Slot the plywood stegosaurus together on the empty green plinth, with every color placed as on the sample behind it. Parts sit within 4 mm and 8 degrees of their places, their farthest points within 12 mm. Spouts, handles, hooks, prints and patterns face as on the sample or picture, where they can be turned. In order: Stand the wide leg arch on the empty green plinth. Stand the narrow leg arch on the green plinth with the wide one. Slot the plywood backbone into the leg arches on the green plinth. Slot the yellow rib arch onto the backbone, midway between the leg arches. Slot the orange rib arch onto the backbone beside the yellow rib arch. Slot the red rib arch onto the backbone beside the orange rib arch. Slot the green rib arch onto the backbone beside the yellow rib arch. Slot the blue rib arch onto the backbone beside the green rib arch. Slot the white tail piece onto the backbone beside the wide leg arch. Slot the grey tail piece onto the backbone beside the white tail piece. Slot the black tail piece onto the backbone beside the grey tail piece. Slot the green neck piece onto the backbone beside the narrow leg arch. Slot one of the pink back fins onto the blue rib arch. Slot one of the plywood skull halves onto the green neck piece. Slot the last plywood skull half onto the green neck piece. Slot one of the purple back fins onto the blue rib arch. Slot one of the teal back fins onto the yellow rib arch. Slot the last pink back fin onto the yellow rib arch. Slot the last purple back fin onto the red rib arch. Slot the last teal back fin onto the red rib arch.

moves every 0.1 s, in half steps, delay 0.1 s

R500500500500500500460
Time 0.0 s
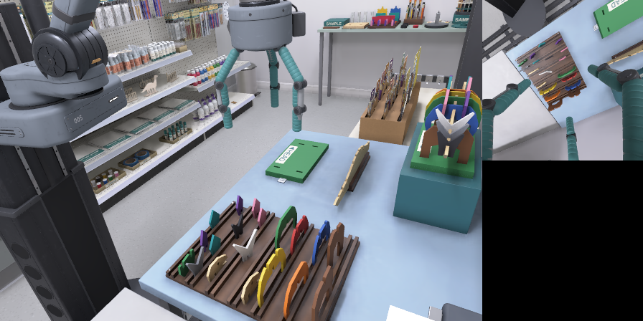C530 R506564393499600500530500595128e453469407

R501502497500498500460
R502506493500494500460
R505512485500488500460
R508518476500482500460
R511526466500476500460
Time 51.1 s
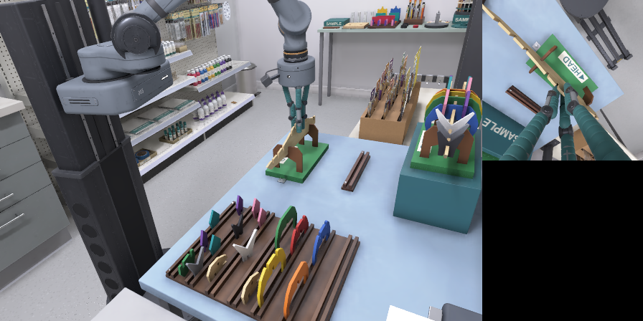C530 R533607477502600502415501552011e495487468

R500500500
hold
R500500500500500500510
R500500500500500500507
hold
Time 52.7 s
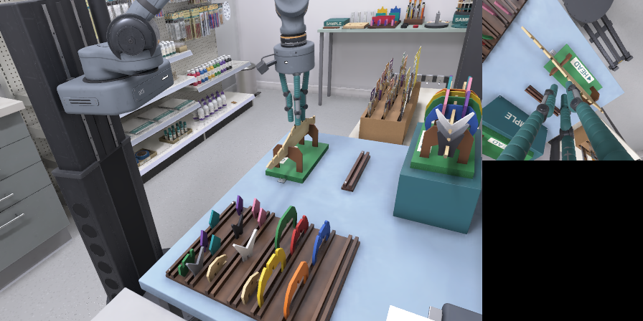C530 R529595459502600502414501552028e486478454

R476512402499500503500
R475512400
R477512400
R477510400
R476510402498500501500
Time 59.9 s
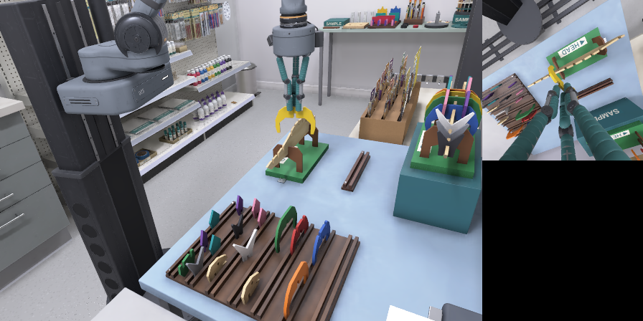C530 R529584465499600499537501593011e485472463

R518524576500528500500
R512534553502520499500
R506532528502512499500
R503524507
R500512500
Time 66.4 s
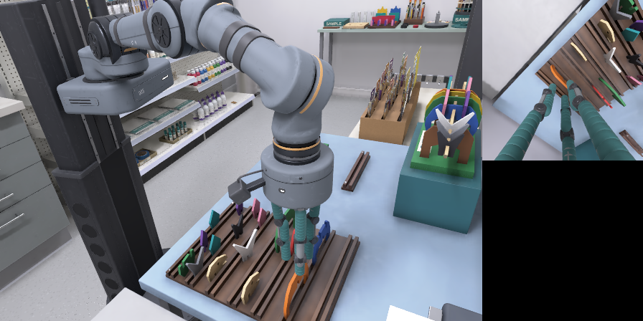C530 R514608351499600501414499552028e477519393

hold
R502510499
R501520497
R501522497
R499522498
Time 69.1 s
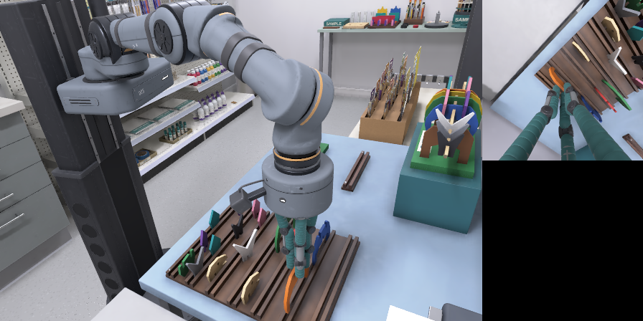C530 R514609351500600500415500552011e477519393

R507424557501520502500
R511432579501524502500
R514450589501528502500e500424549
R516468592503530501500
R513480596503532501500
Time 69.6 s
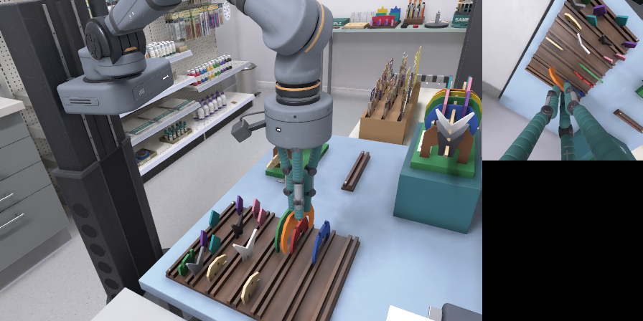C530 R517593371499600499429500571011e476494406

R514484599503532501500
R517484601503532501500
R516484599501534502500
R515484597500534500500
R515484597502534499500
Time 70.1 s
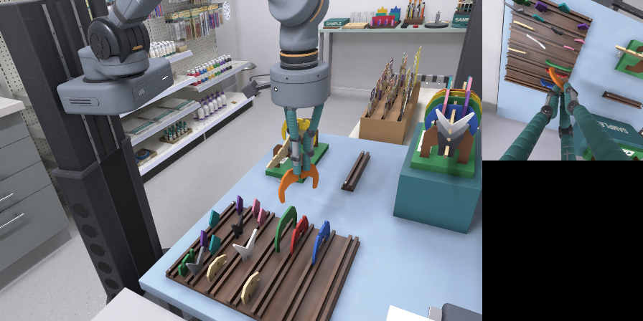C530 R522588398499600499455500589011e478482422

R516484599503534501500
R516484599501532502500
R516484599501532502500
R515484597502534499500
R515484597502534499500
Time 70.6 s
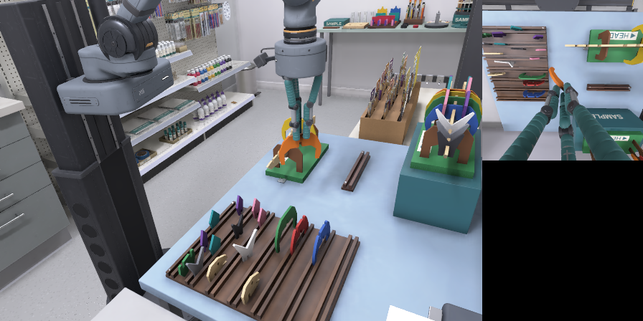C530 R526584426499600500485500599011e481475439

R515484597501532502500
R516484599501532502500
R516486599500534500500
R515484597500534500500
R515484597502532499500
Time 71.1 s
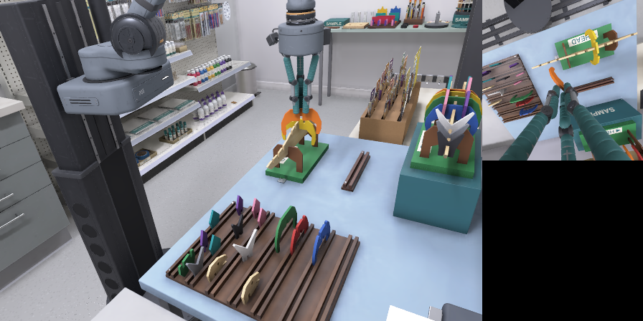C530 R531579453498600499517501598011e483472455

R517484596502532499500
R516486599501534502500
R515494597501532502500
R514522582500528500500
R512552564501522497500
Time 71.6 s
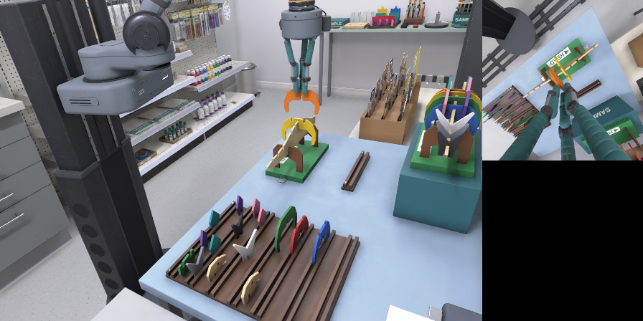C530 R535578479498600499546502589011e488473471

R508564538502514499500
R503560514
R501544502
R499528498501500497500
R497512499
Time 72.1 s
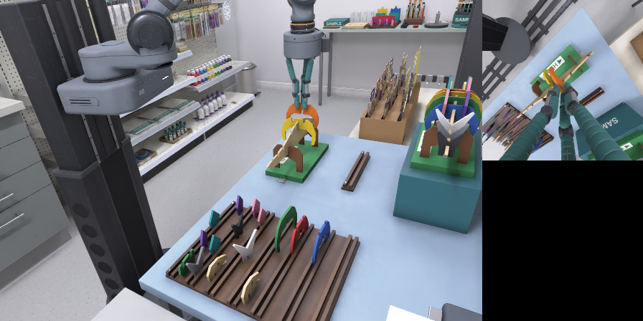C530 R536592484498600500551501586011e494479475

hold
hold
R500506500
R502512499
R502514499
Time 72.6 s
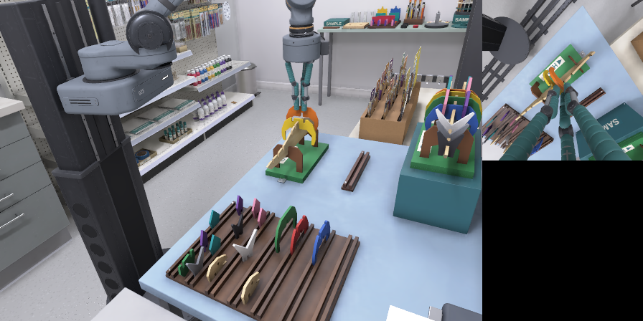C530 R536594484499600500551500586011e495480475

R500516500
R500516500
R500512500
R502512499
R502512499
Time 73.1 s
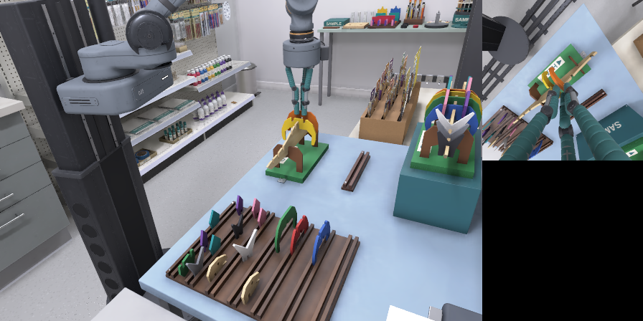C530 R536597484498600500551500586011e496482475

R502512499
R502512499
R502512499
R502512499
R502510499
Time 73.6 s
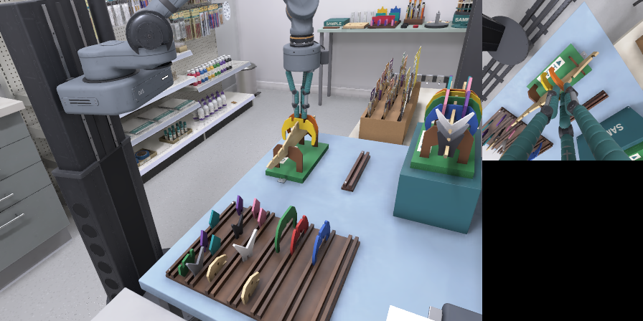C530 R536600484498600501551500586011e497483476

R500510500
R500512500
R502512499
R502510499
hold
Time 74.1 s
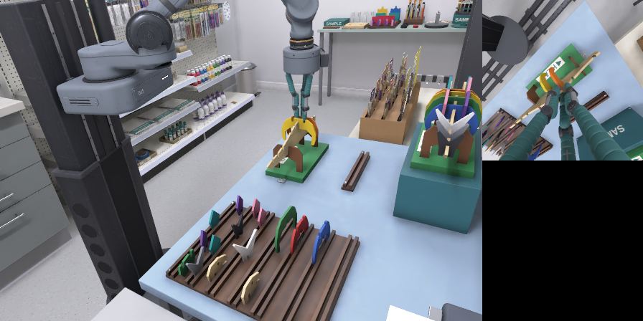C530 R536601484499600501551500586011e498484476

hold
R502504499
R502500499500500500510
R502500499500500500507
hold
R500500500
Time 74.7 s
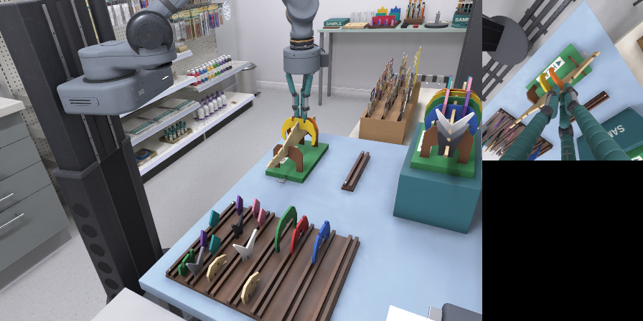C530 R536601484499600501551500586011e498484476

hold
hold
hold
hold
R500498500
R499490498
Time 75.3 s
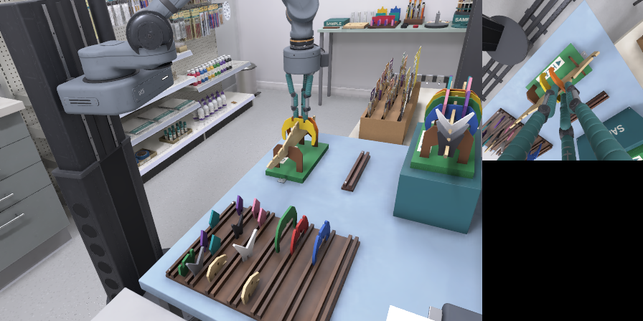C530 R536601484499600501551500586018e498484476

R499478496
R498462488500496500500
R496454478500490500506
R493468453500478500500
R490486429500468500500
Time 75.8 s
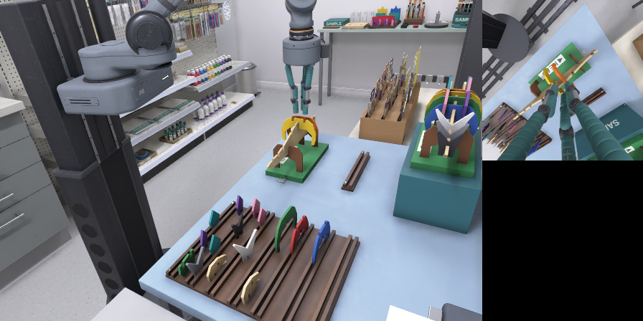C530 R536592480499600501546500589020e493478471

R488500419500464500500
R487508420500464500500
R488512423498464501500
R488514423498464501500
R489514421500464500500
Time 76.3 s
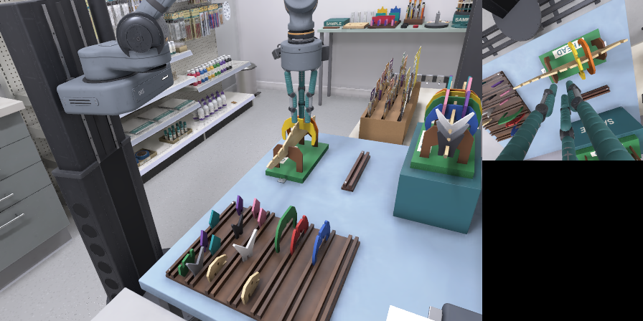C530 R532593458499600500513500599024e491478457

R488516419500464500500
R487516420500464500500
R487514421500464500500
R490514423500464500500
R489516421497462499500
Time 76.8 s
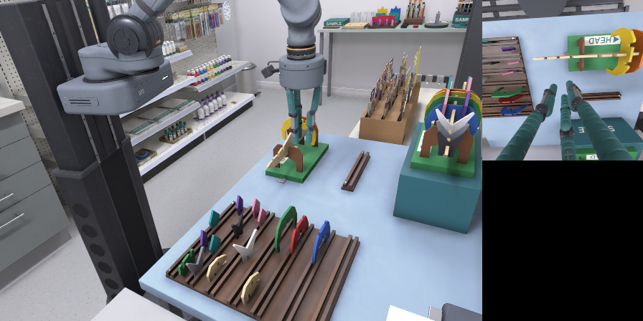C530 R529598436499600501479499598024e489482442

R489516421497462499500
R487514421500464500500
R487514421500464500500
R487516421500464500500
R487516421500464500500
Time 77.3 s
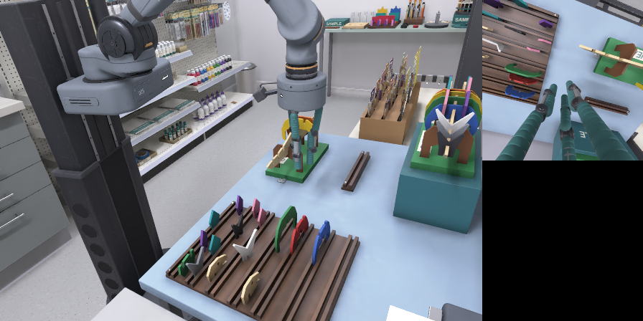C530 R525602415499600501446499584024e487487428

R489514421499464498500
R487514420497464499500
R488514423497464499500
R490514435500470500500
R493514447500476500500
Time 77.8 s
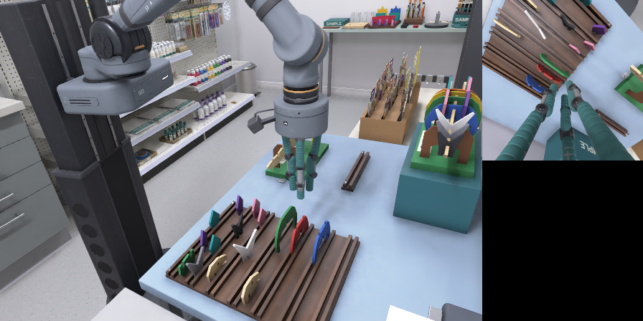C530 R522606393499600501421499561024e484494415

R495512464497482499500
R496508478497490499500
R499504492500496500500
R501502497
hold
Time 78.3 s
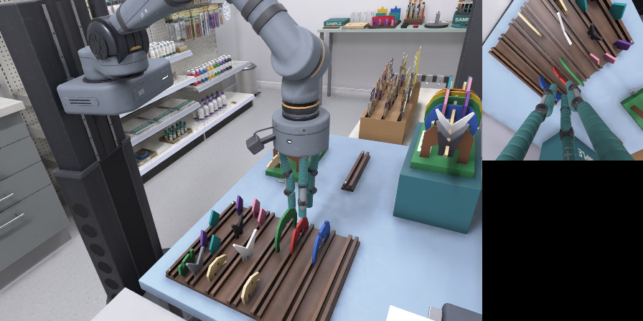C530 R520609386499600501414499552024e483497411

hold
R498508501
R498518501
R500524500
R502524499
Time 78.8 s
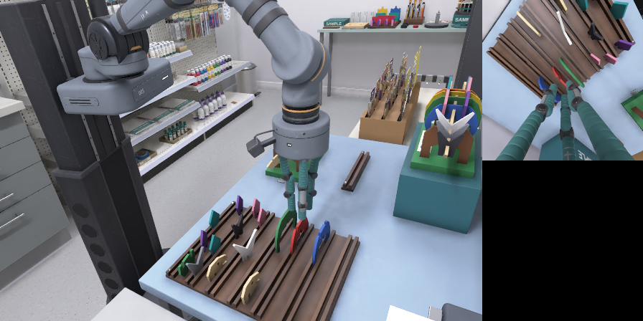C530 R520611386499600501414499552024e484499411

R500522500
R500522500
R500524500
R500522500
R500516500
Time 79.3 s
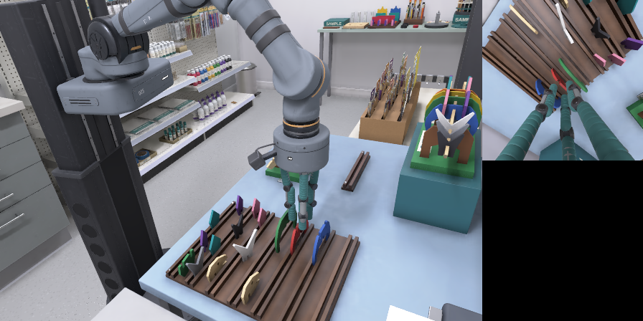C530 R520618386499600501414499552024e486504410

R500510500
R500504500
R500502500
hold
R500500500500500500476
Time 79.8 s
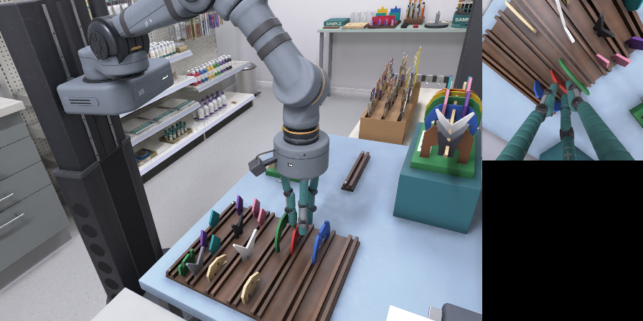C530 R520620386499600501414499552024e486505409

hold
hold
hold
hold
hold
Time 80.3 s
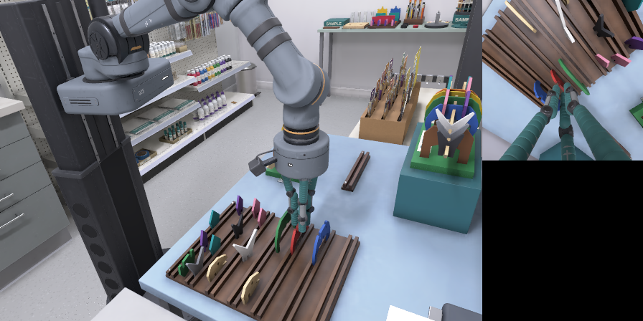C530 R520620386499600501414499552011e486505409

hold
hold
R500490500
R500476500
R500456500
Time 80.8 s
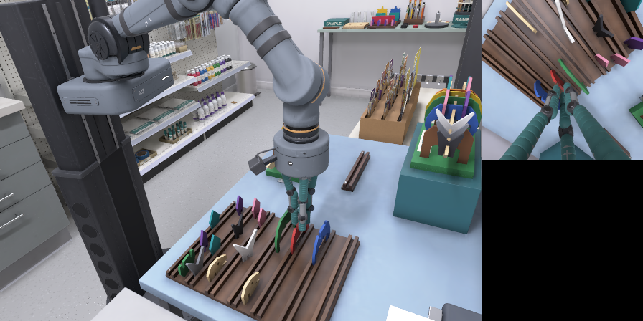C530 R520617386499600501414499552011e485503410

R499440503500502500500
R501418508500504500500
R503406518500508500500
R508422544501518502500
R512448570501528502500e494460545
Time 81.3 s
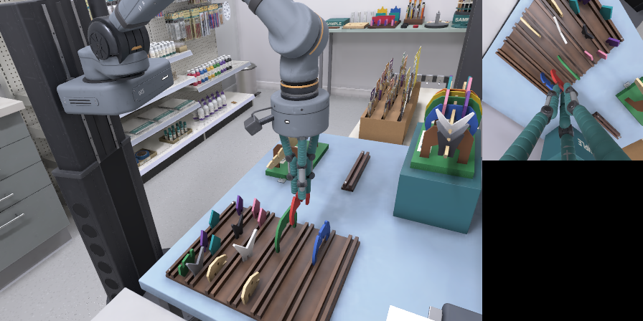C530 R521596391500600500419500558011e480488416

R517468583501534502500
R515480584501536502500
R516484586501536502500
R516486586501536502500
R516484586502538499500
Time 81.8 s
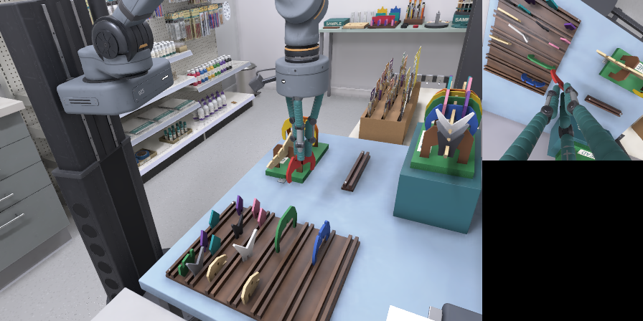C530 R526590414499600499443500582011e482481431

R515484584502538499500
R515484584500536500500
R516486586501536502500
R516484586501536502500
R515484584500536500500
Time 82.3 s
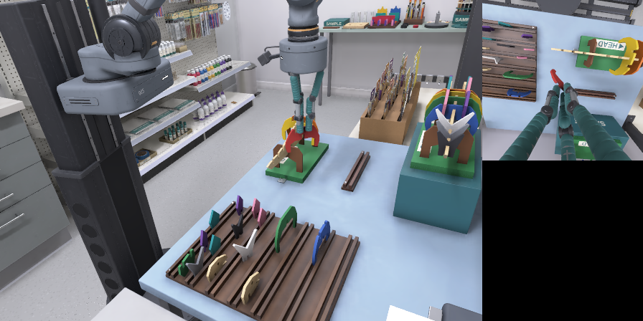C530 R530586435498600500472500596011e484477443

R515484584502538499500
R515484584502538499500
R517484583500536500500
R517486583500536500500
R515486584500536500500
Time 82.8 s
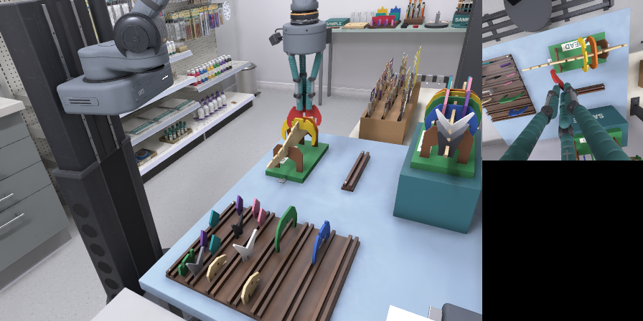C530 R535581461499600499510501599011e486474460

R515486584500536500500
R515488584503536501500
R515498584503536501500
R515524578500534500500
R512548566499530498500
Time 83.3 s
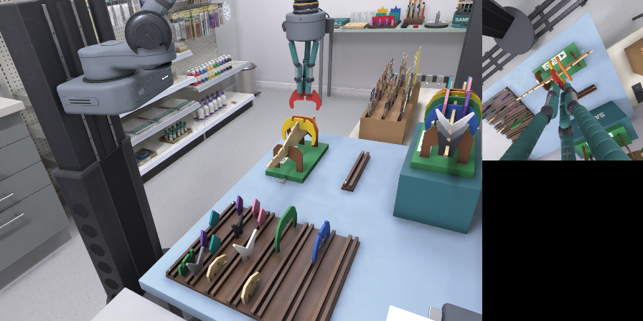C530 R539581484498600500543501590011e491476475

R509560541501518497500
R505562518502508499500
R501548504
R500530500
hold
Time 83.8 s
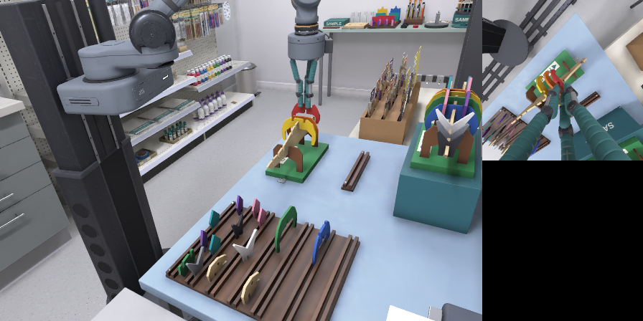C530 R540595490498600500551501586011e497483479

R500502500
hold
R499500498
hold
R500500500
R500506500
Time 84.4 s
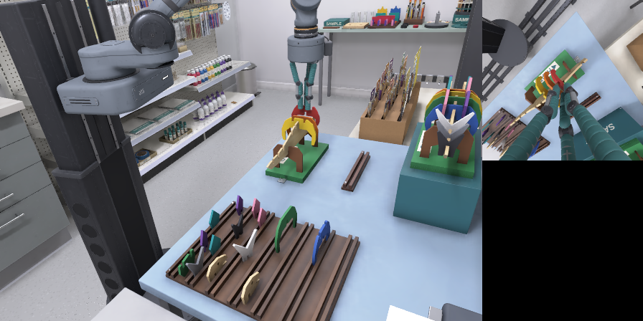C530 R540595490498600500551501586011e497483479

R502510499
R500514500
R500516500
R500516500
R500512500
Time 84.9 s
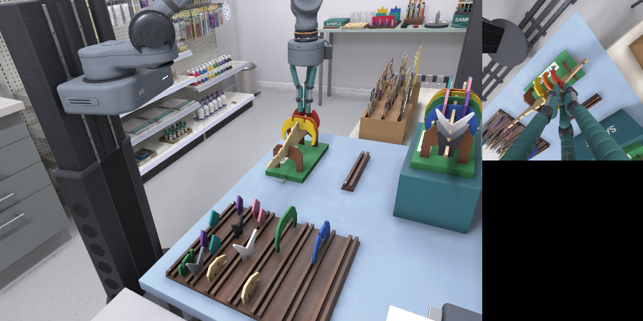C530 R540598490498600500551501586011e499485480

R502512499
R502514499
R502512499
R502512499
R502512499
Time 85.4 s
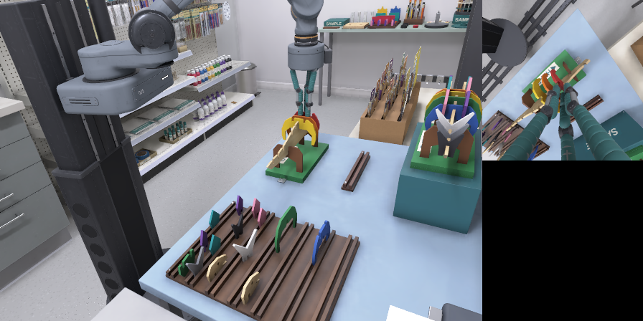C530 R540600490498600500551501586011e500486480

R502512499
R500512500
R500512500
R502512499
R502512499
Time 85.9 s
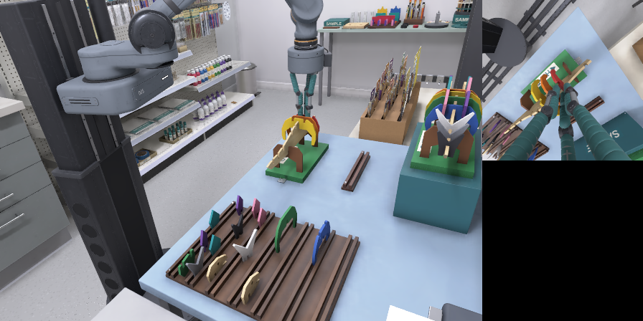C530 R540603490498600500551501586011e501488480

hold
hold
R502504499
R500500500500500500510
R500500500499500498507
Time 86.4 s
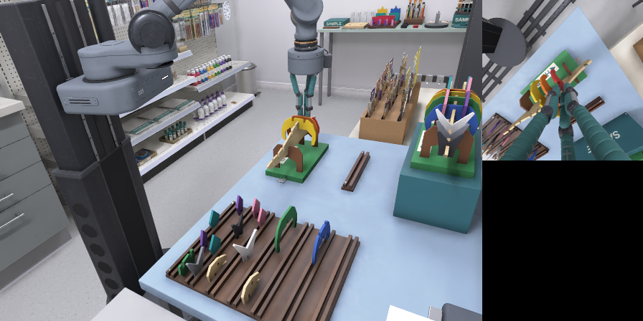C530 R540604490498600500551501586011e501487480

hold
R500500500
R502498499
R502490499
R499476498
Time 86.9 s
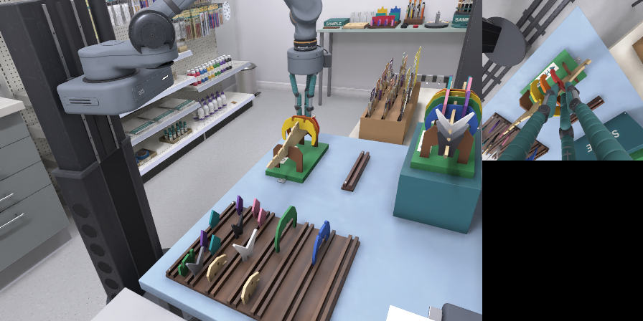C530 R540603489499600500551500586018e500487480

R496458495500498500500
R494446485500494500510
R488456457501482502500
R482474430499470503500
R479490418500464500500
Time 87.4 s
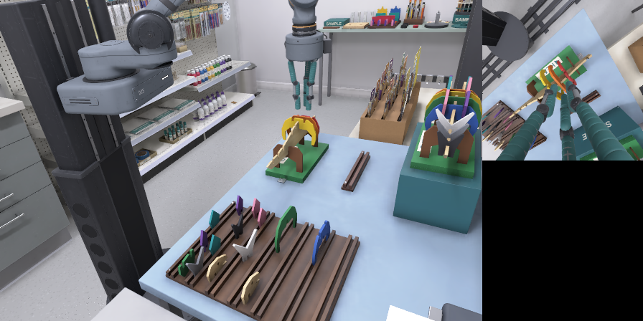C530 R537592481499600500539501592028e494479473

R479500418500462500500
R480506420500462500500
R480510420500464500500
R479512418498464501500
R479514418498464501500
